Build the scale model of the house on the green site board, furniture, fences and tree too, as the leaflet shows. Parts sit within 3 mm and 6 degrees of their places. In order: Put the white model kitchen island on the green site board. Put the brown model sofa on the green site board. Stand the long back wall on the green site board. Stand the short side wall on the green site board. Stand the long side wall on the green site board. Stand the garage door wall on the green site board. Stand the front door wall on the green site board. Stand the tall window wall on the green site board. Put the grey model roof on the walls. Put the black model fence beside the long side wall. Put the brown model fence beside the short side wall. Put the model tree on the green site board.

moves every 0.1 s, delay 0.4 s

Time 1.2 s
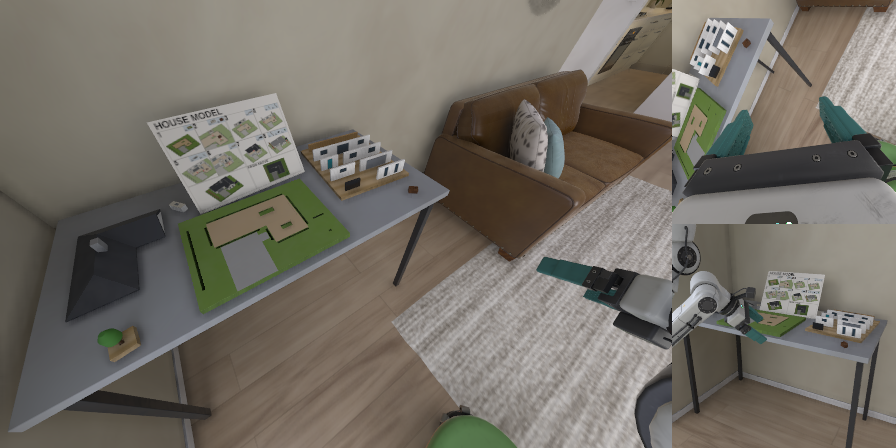C548 R599587292495567574587539470094e583601188 E454548

hold
R500498500
R500492500e500492500
R500484500e499483500
R500477500e501477500
R500473500e507476501
R500475500e505477501
R500478500e501479500
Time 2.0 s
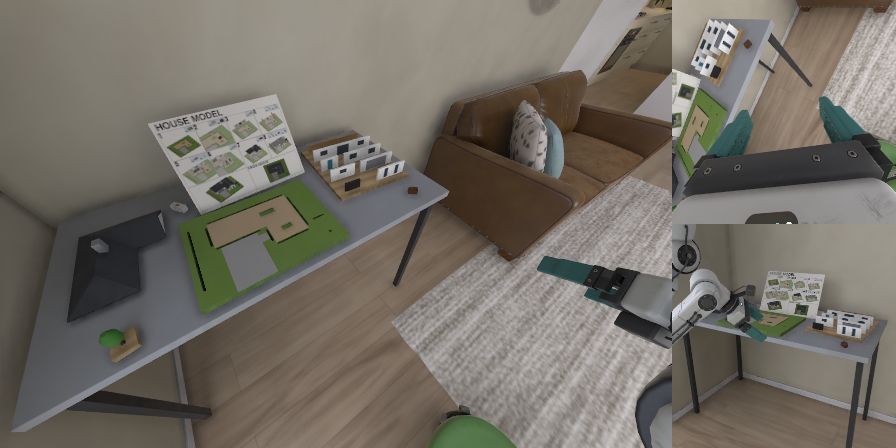C548 R599587292495567574587538470094e583601188 E454548

R500480500e498480500
R500479500e499480500
R500479500e499479500
R500481500e497480500
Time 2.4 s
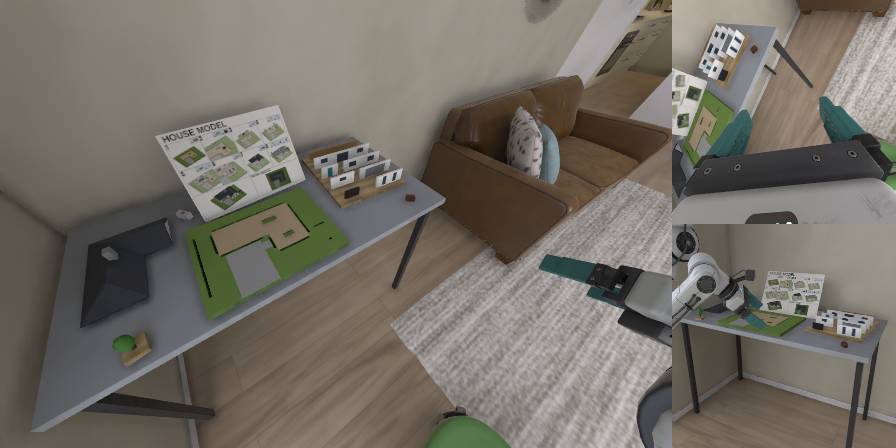C548 R599585292495567574587538470094e585600188 E454548

R500485500e492482499
R500492500e493489499
hold
hold
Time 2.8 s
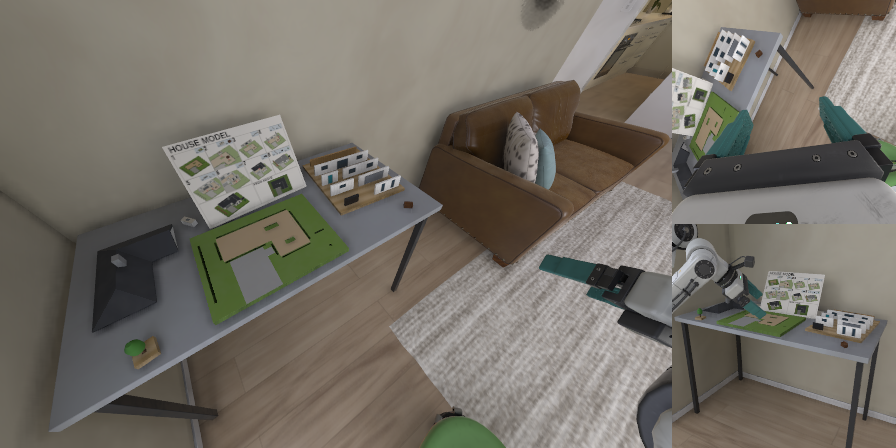C548 R599586292495567574587538470094e585600188 E454548

hold
hold
R500500500
R499502501500499500500
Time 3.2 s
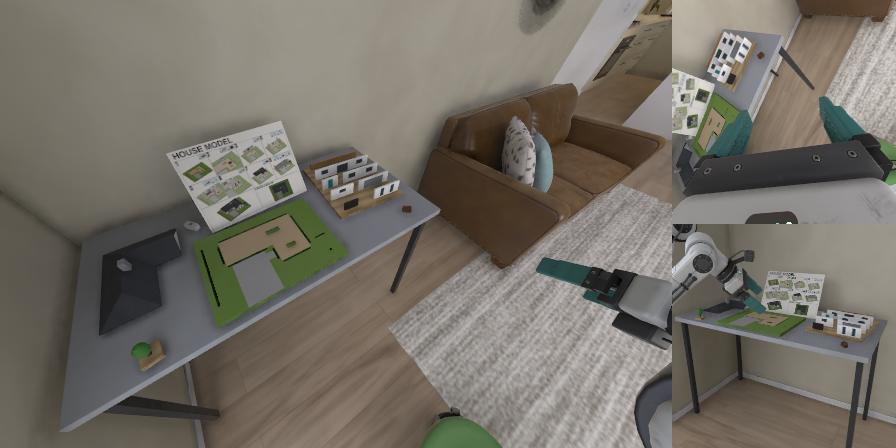C548 R599587292495567574587539470094e583601188 E454548

R496505503499498501500
R492510505498496503500e499505506
R488515507498494504500e496508509
R483519510498493504500e494509511
R478522511497491505500e495510513
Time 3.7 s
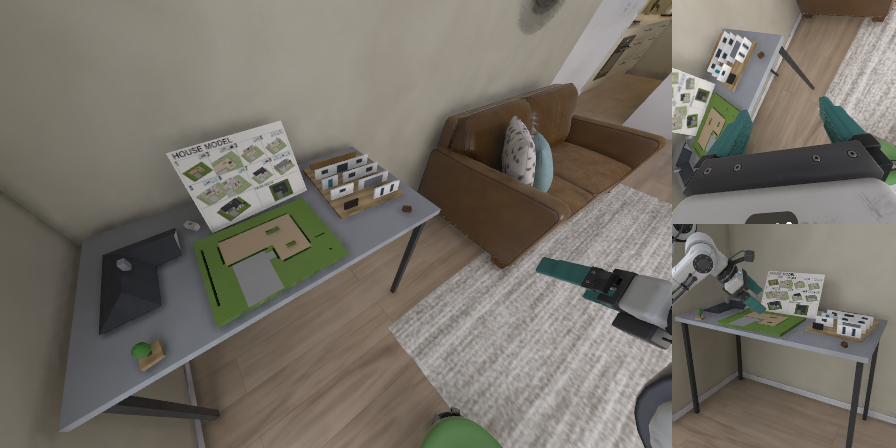C548 R599588292495567574588539471094e583601189 E454548

R472525513496488506500e494511516
R466529514495486506500e493513518
R459530515496484506500e491513519
R452531514496482507500e490514521
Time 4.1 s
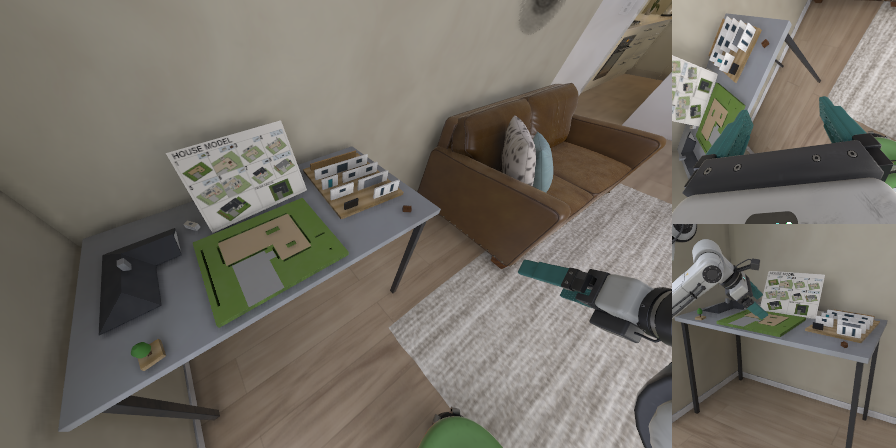C548 R593595296484569571588543478094e580605193 E454548

R446530513496480507500e489514523
R441529510496478506500e487514525
R436526508497476506500e486513526
R432524504497475506500e485512526
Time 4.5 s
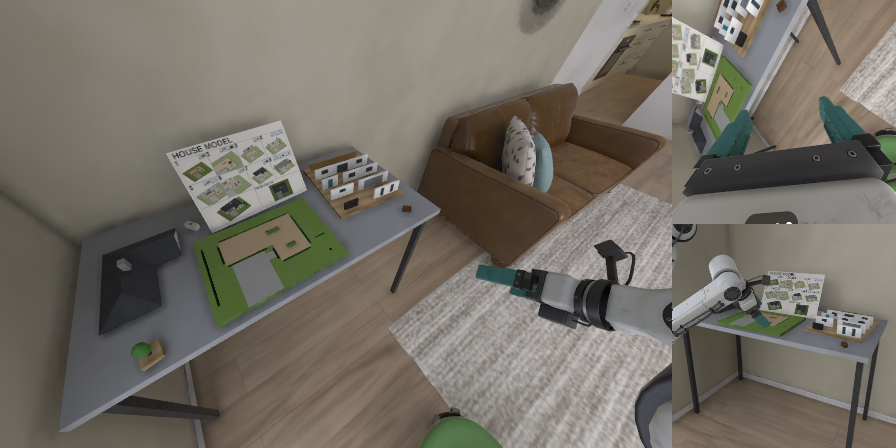C548 R577607302463570561586550494094e577611201 E454548

R430521500498474505500e484511526
R430518496499473504500e484510526
R431515491500473503500e484509526
R433512487500473503500e484508525
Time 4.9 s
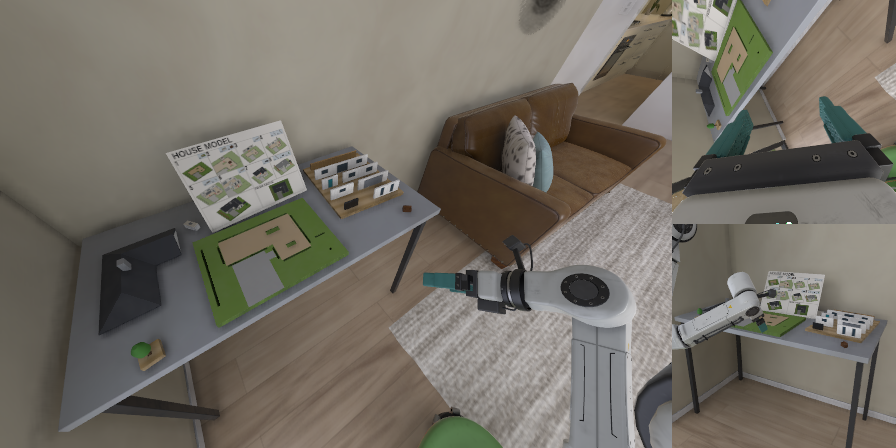C548 R551620307439568540579558520094e571616212 E454548

R437509483501473502500e484506524
R442507481502474502500e485504522
R449506479502476502500e486504520
R455505478502478501500e487503518
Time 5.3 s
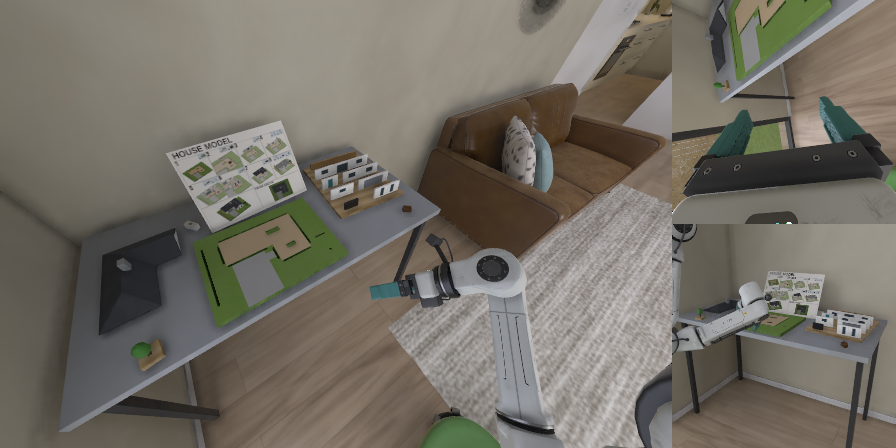C548 R521627305425565512562563548094e564620222 E454548

R462504478502479500500e488502516
R468503480502482500500e489501514
R475503482502485500500e491501511
R480502485502487500500
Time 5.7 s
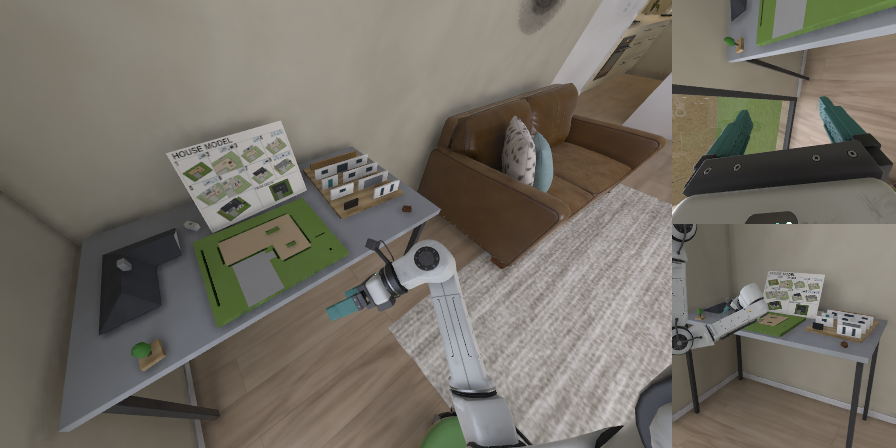C548 R496631297424563484538563568094e558622231 E454548

R486501487502490500500
R491501492501494500500
R496501496500497500500
R499500499
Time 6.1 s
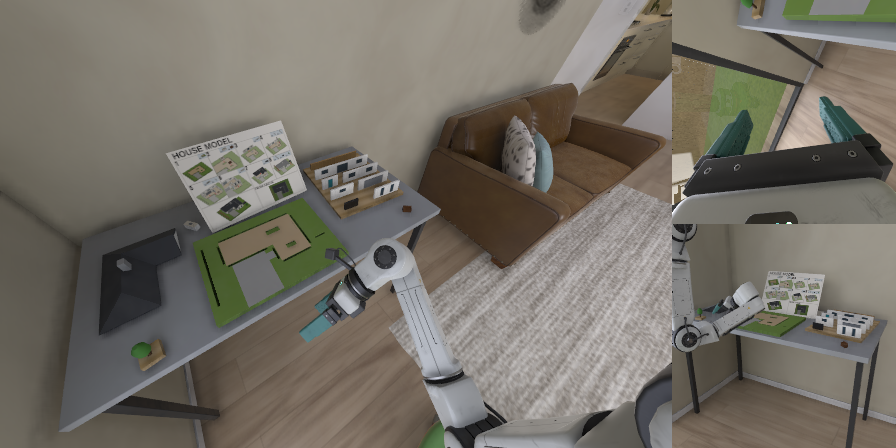C548 R483632289430564467519560578094e555622237 E454548

hold
R500499500
hold
hold
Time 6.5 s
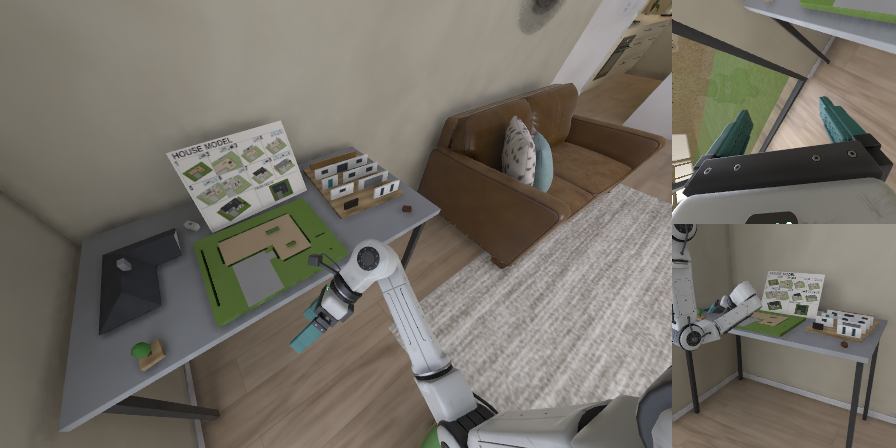C548 R480633286433564462512559580094e554622238 E454548

R498499500501499501500
R493496500501498501500
R488493499502496502500
R483490498504494503500
R478487496505492503500
R473484495506490503500
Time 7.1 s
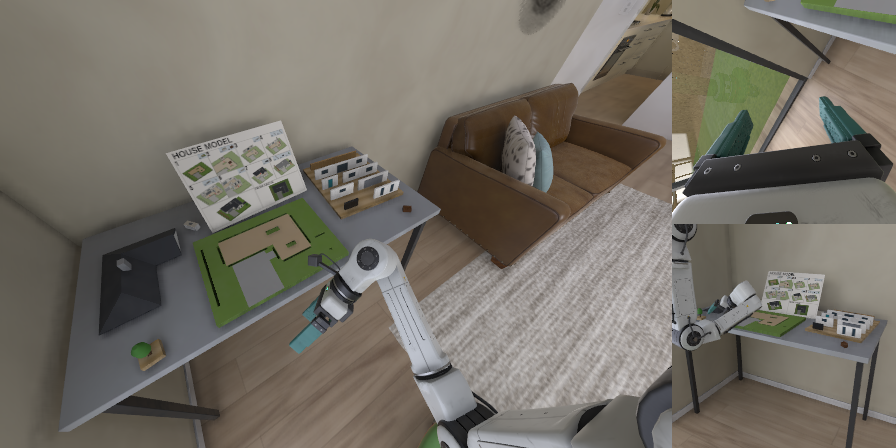C548 R479633286433564462511559580094e553622239 E454548

R470482494507489504500
R467480491508487505500
R465478487509485505500e482495529
R465477484510484504500e482493532
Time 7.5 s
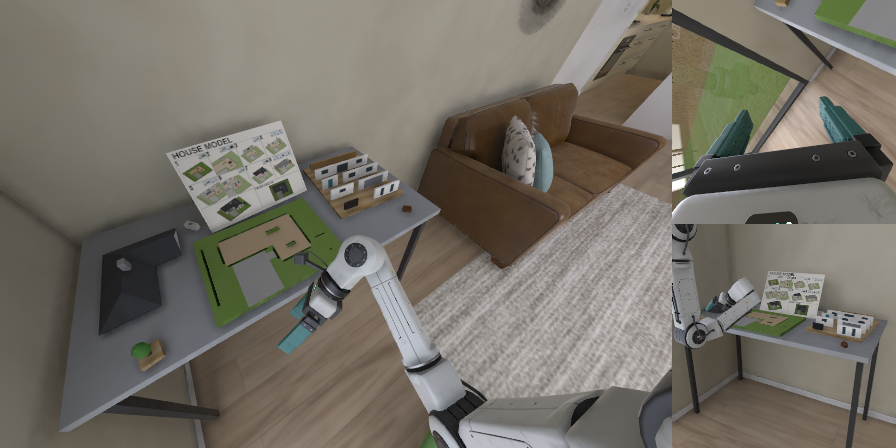C548 R471628285435564460501554584094e549622246 E454548

R466478482511483503500e480491533
R466479477512481504500e477488533
R468481475513481503500e477486534
R472483473514480502500e476483535
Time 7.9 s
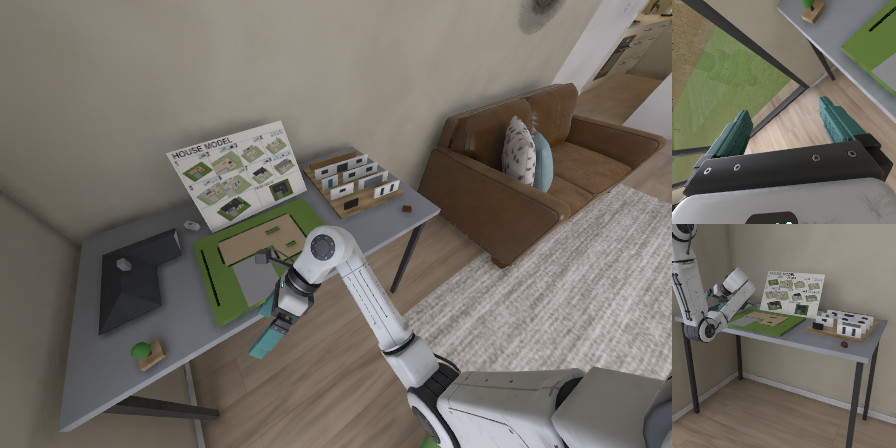C548 R456619281440566455480542588094e542620258 E454548

R475487472515480501500e475480535
R479492472516480500500e475477533
R484496473517480499500e475475532
R488501476518480498500e476473531
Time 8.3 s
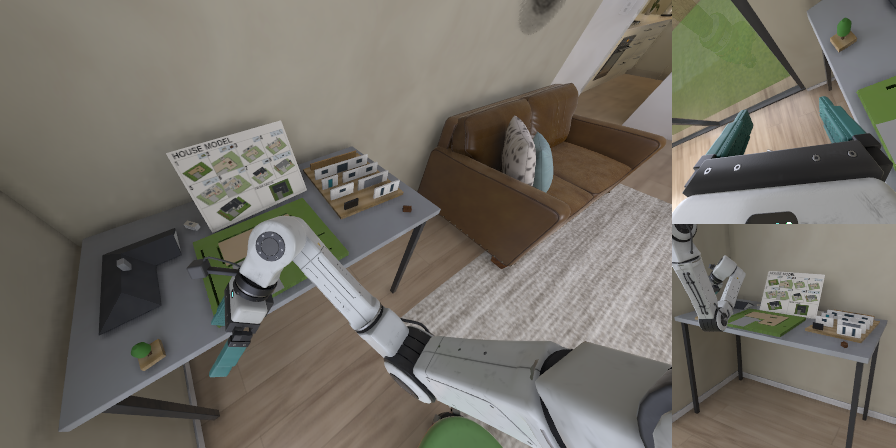C548 R442611271450573452454525585094e532614273 E454548

R492506480518480497500e476470530
R496510485519481497500e477468528
R499514491519483496500e479467526
R502516498519484495500e480466524
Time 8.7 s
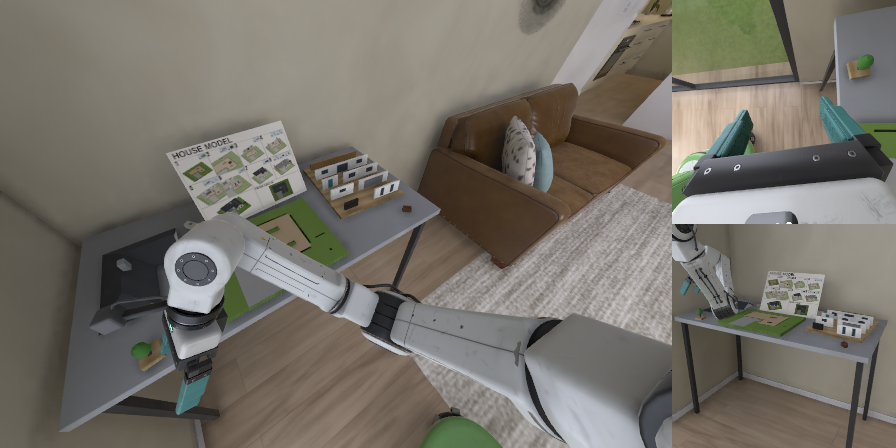C548 R433608260465584459430506571094e521603287 E454548

R505518504519485494500e481465521
R507518510519487494500e482465519
R507517516519488493500e483465517
R508516521518490493500e485467514
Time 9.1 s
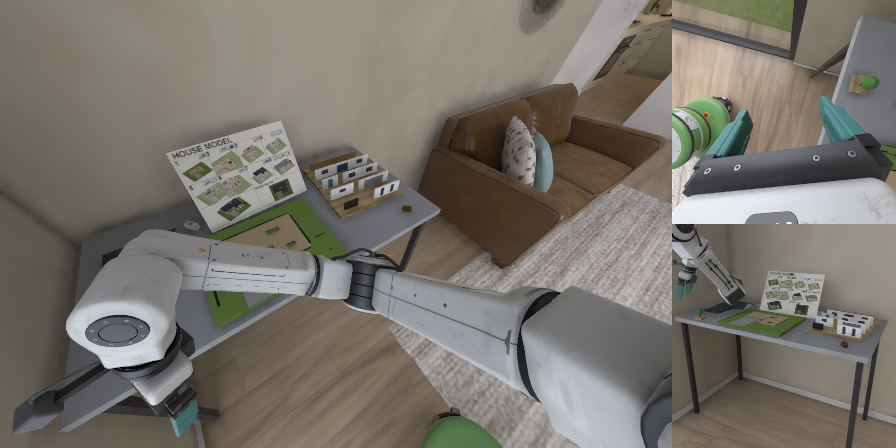C548 R432613254480595477413494549094e512589299 E454548

R508514525517491494500e487468512
R508511528516492494500e489469511
R507509530515494494500e490470509
R507507529514495495500e492474507
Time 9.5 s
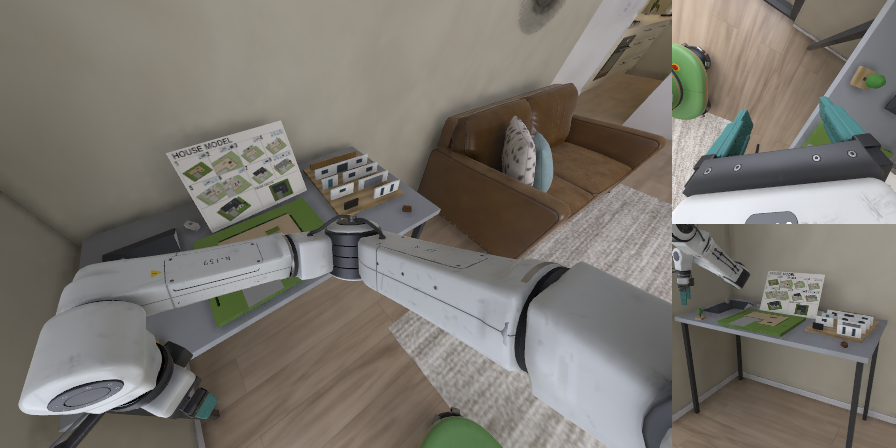C548 R434621259493600503405492529094e505574306 E454548

R507504527513496496500e493477505
R506502525511497496500e494480504
R504501522509497496500e495483503
R503500518507498497500e497486503
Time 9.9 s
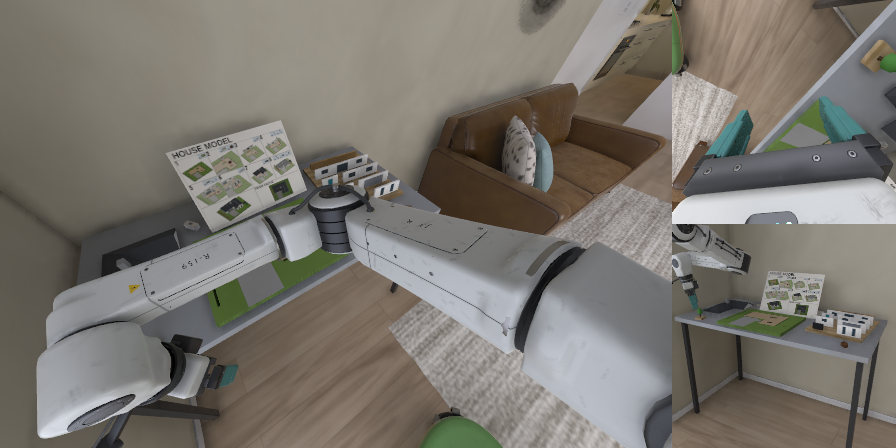C548 R438626272500597526402495518094e501562310 E454548

R503499513505499498500e498490502
R502499508
hold
hold
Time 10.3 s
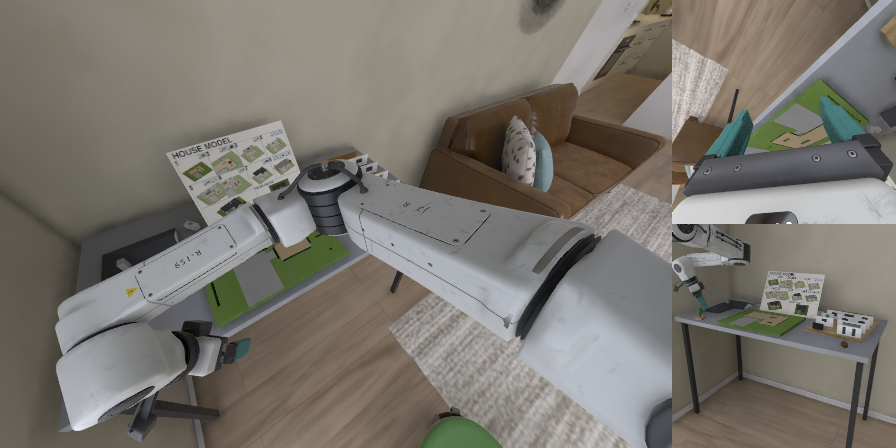C548 R440627282504592540401499512094e499554311 E454548

hold
hold
B502501499
B506502498
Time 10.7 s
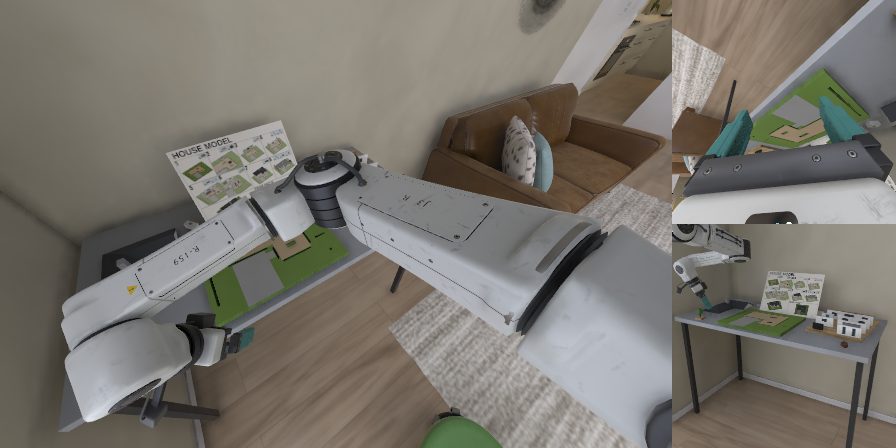C548 R441627285505590543401500512094e499553312 E454548

B509504498
B512505497
B515506496
B518508495
R500500500 B521509494
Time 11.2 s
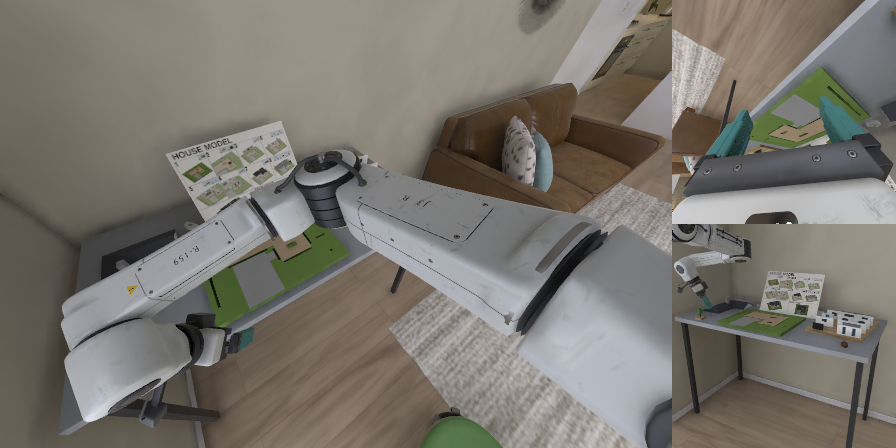C548 R441627285505590543401500512094e498553312 E454548

B524510494
B527511493
B529512492
B531512492
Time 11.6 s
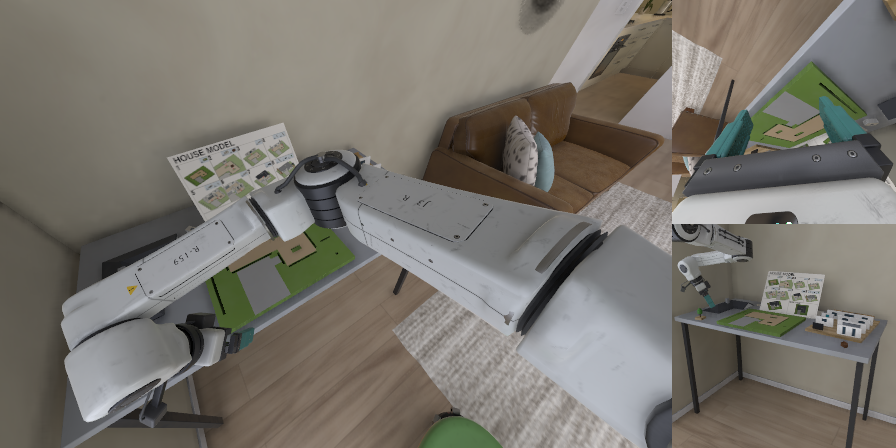C548 R441627285505590543401500512094e499553312 E454548

B533513491
B535514490
B536515490
B537515490
